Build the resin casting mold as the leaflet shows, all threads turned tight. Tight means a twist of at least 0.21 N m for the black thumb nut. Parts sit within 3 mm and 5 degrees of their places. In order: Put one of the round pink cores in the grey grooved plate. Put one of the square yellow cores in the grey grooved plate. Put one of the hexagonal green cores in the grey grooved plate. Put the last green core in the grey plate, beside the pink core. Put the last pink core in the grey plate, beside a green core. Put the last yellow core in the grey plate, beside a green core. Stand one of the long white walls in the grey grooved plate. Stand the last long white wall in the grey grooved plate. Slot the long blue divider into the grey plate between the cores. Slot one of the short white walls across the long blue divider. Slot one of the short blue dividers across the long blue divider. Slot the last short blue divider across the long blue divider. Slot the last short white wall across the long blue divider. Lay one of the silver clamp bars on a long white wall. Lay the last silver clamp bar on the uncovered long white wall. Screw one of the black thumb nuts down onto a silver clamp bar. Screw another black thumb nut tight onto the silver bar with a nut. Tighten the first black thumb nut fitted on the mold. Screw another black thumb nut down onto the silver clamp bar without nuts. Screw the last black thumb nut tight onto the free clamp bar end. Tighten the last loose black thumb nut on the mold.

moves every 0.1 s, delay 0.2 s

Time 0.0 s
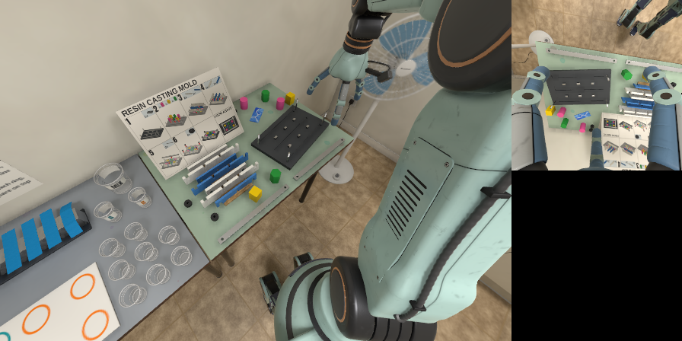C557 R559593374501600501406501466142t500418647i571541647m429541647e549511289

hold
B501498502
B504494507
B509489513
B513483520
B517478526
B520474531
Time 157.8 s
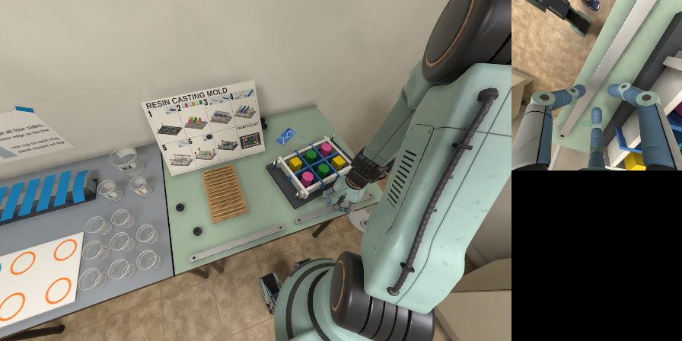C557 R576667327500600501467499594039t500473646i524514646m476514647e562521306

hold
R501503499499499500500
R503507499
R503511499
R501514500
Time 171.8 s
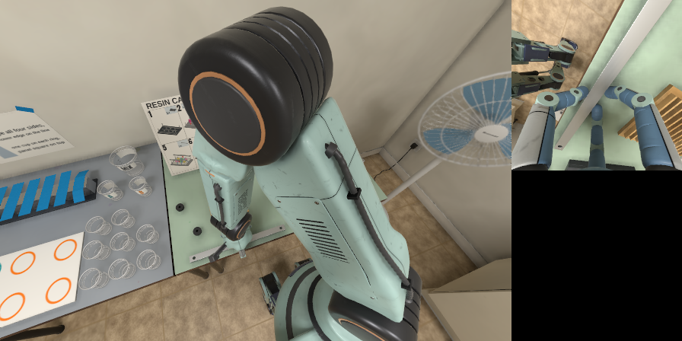C557 R485674294499600506467494594026t500477646i518511647m482511647e501526289

Rm505496499
Rt500499501i501500500m505496500
Ri498499499m502498499
Rt500510496i486492493m513491492
Rt500520491i474485484m524485482
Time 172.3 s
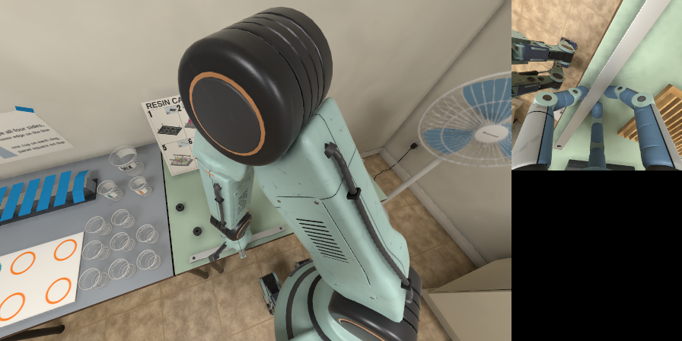C557 R485674294499600506467494594025t500476646i519511647m487509648e501526289

Rt500527485i470482477m530481474
Rt500527485i480485485m521482481
Rt500527486i480485483m522483480
hold
hold
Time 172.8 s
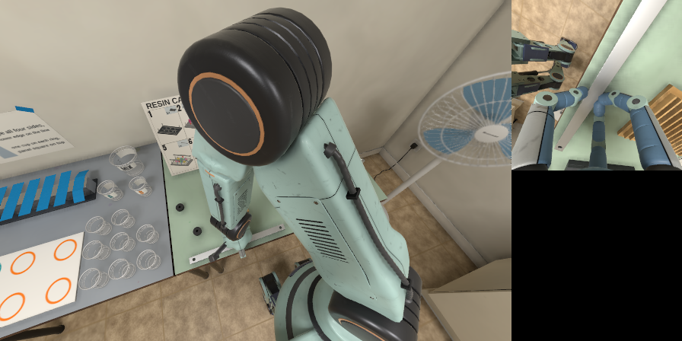C557 R485674294499600506467494594011t500477645i506507641m496507643e501526289

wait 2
R500493500
R500484501501500500500
R503476504501503500500
R506471507500507500500
R508468510499510501500
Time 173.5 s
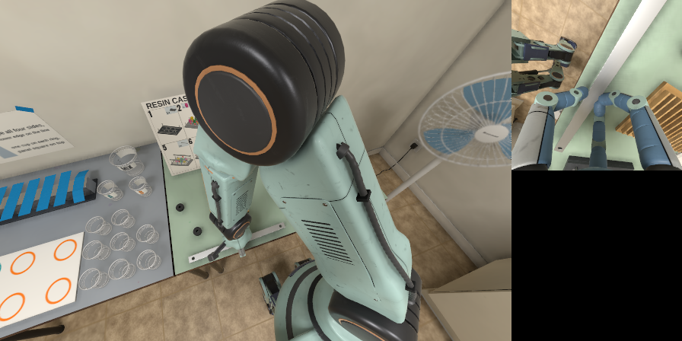C557 R485669295499600507468493594011t500478645i506508641m496508643e507521286

R515462521499519501500
R524457532498530501500
R530464539497538501500
R533476543498542501500
R533488545499543500500
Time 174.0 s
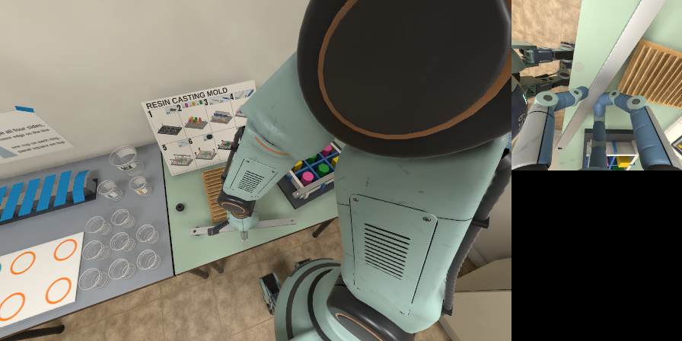C557 R494649306499600505505495600011t500478645i506508641m496508643e530509279

R533496546499543500500
R534500545499543500500
R535501545499543499500
R535501546498544499500
R534501546499544498500
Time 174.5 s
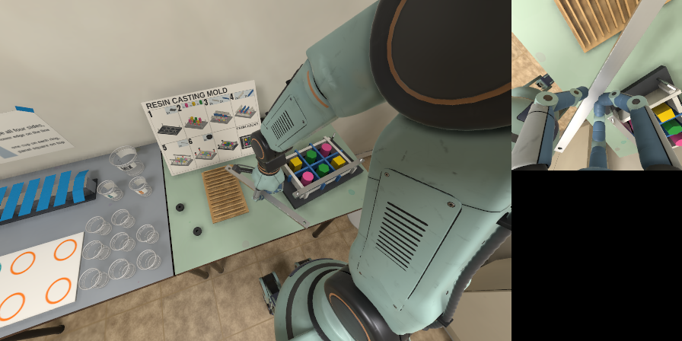C557 R513644330500600501575499566011t500478645i506508641m496508643e536511286

R534501546499543498500
R535501546499543498500
R535501545499543497500
R534501545499543497500
R534501546500543497500
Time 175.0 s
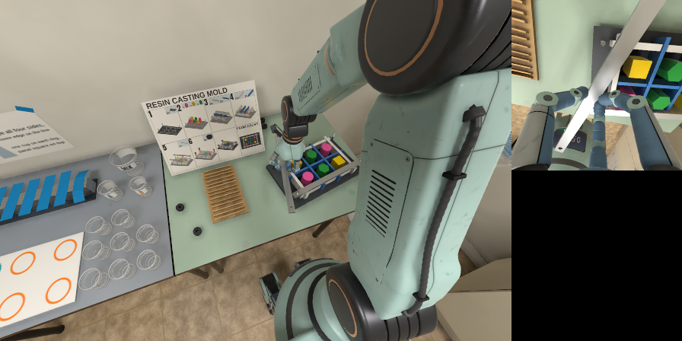C557 R532644355501600497599499490011t500478645i506508641m496508643e540518301

R534501545500542497500
R532504541500539497500
R528509536500534497500
R520513526500525497500
R511515515500514498500
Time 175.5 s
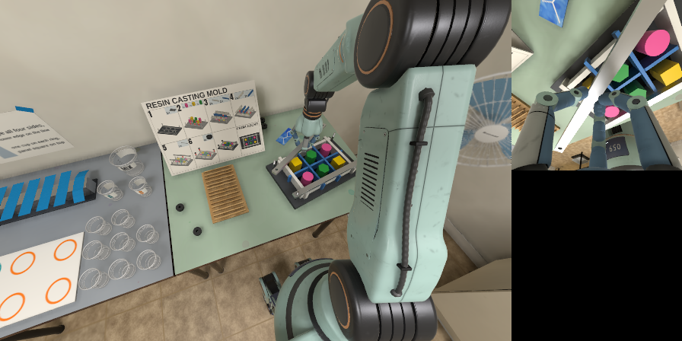C557 R549646378501600495564495423011t500478645i506508641m496508643e547529316

R504510506500506499500
hold
hold
hold
R500500500
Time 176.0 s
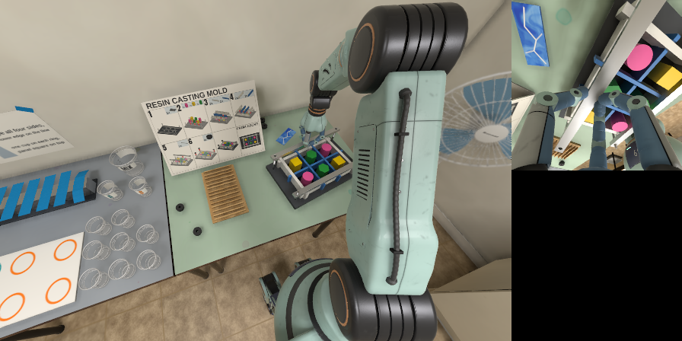C557 R554650384502600494548493412011t500478645i506508641m496508643e548533321

hold
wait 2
R501500499504500501500t500525487i480485484
R502501498508501502500t500524488i481485485m520483482
R502503498507501502500i482486485
R501507499504501502500t500523488i483486486m519484483
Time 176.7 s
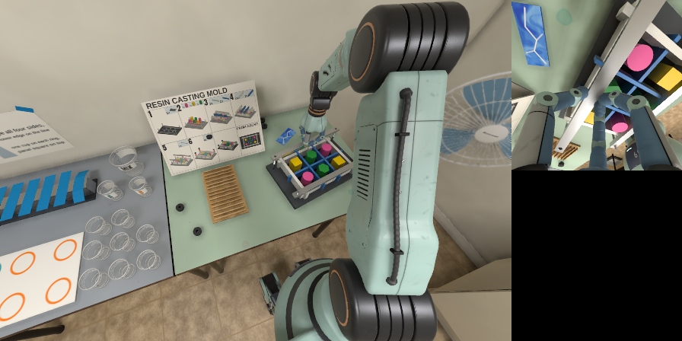C557 R554651384501600498548497412011t500478645i506508642m496508643e549531319

R500510500
R500511500t500523489
R500509500i483486487m518484484
R500506500
hold
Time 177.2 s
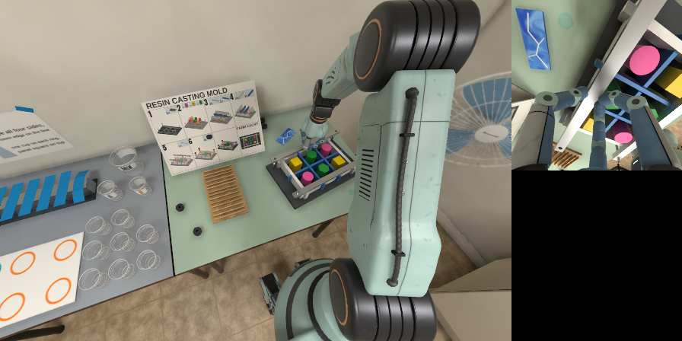C557 R555656384499600503547503412011t500478646i506508642m496508643e549533320

R500500500t500522489
Ri484487487
hold
R500500500t500517492i487490490m514488488
Rt500506498i495496497m505496497
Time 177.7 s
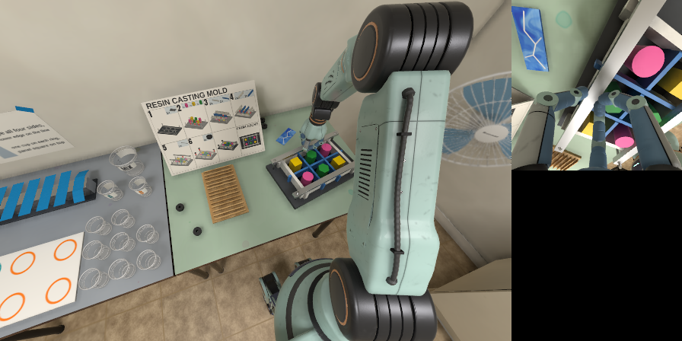C557 R554657384499600503547503412011t500478646i506508642m496508643e549533321

Rt500499500i501500500m499500500
Rt500497500i503501500m497501500
Rt500496500i503502500m497502500
Rt500497500i506503501m493504501
Rt500501500i509503503m489504502
Rt500502500i510503503m488503502
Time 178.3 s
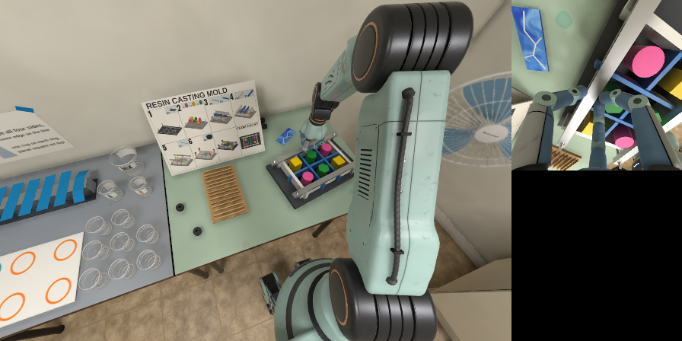C557 R554657384499600503547503412018t500474646i509509642m493509643e549533321

Ri508502503m490502502
hold
Ri503501501
hold
Rm499500501
